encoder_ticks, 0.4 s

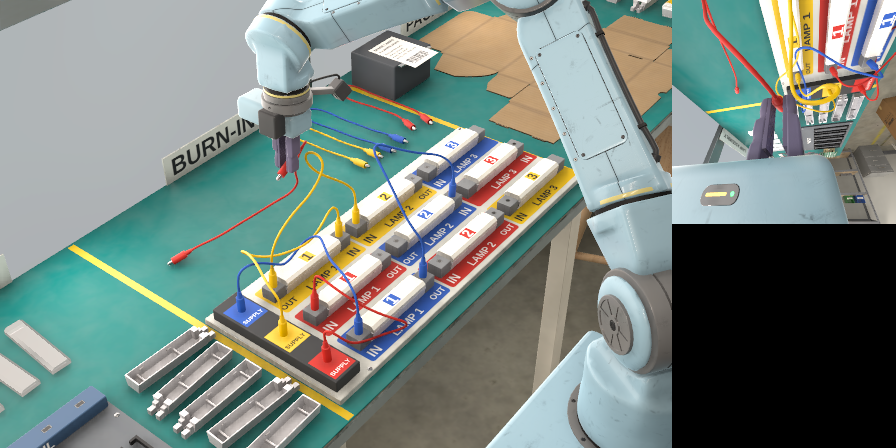R joints 33 46 53 88 -57 77 -86, 616 -6 999, -1 6 -100, -100 -2 0, 10. Torso joints 517. Base. Camera -180 797 1750, 53 -59 -61, -77 -64 -4
2423,2570,2656,3050,1395,2920,1074,10,517,0,0,2048

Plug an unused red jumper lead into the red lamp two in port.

2381,2513,2585,3098,1333,2964,1238,0,518,0,0,2048
